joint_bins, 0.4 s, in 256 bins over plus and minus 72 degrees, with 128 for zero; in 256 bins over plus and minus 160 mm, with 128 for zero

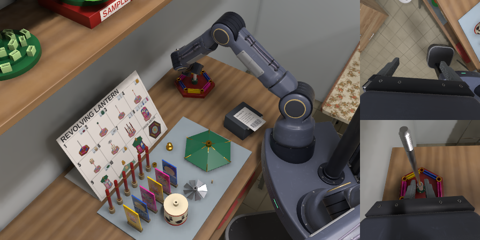R joints 30 47 -23 81 -56 50 -55, 321 -662 99, -41 -54 -74, -79 61 0, 22. L joints 13 4 -9 88 -18 82 -20, 373 427 374, 0 0 -100, 0 -100 0, 110. Torso joints 578. Base. Camera 603 616 1257, -11 -64 -76, -99 15 1

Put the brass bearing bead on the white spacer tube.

124 122 128 131 128 131 126 51 128 128 128 128 128 128 128 255 128 128 128 128
